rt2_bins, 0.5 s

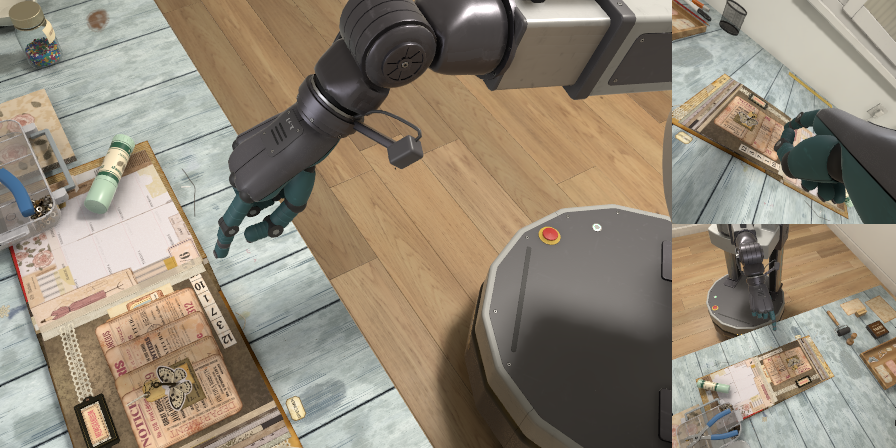R 581 391 901, 3 3 -100, 79 61 4, 0, tips 33 78 94, 29 110 115, 5 29 74, -8 26 68, -19 28 65. Camera 411 759 1472, 16 -55 -82, -96 -28 0

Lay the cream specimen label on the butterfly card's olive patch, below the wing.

0 101 159 90 130 123 193 255 128 128 128 128 128 128 128 128 128 128 128 128 128 128 128
